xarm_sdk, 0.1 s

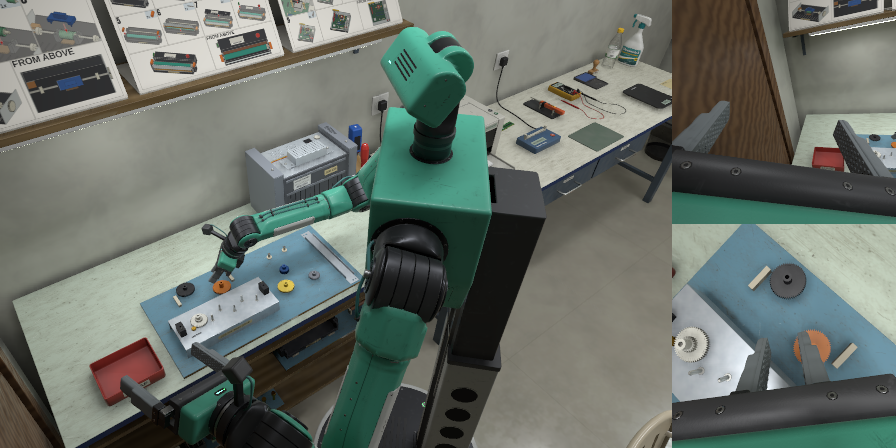R 619 -167 108, 52 8 -85, 15 -99 0, 29. L 397 466 623, 89 -45 -7, -44 -82 -38, 110. Base. Camera 101 849 1278, 11 -74 -66, -99 -17 2
right.set_servo_cartesian([618.7, -167.0, 108.3, -179.8, -31.4, 8.5])
right.set_gripper_position(227)
left.set_servo_cartesian([397.5, 465.6, 622.9, -100.7, -67.5, -106.8])
left.set_gripper_position(850)
base.move(0.0, 0.0, 0.0)

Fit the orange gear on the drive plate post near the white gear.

right.set_servo_cartesian([617.9, -191.6, 85.3, -179.7, -31.3, 7.2])
left.set_servo_cartesian([397.5, 465.6, 623.0, -100.6, -67.5, -106.8])
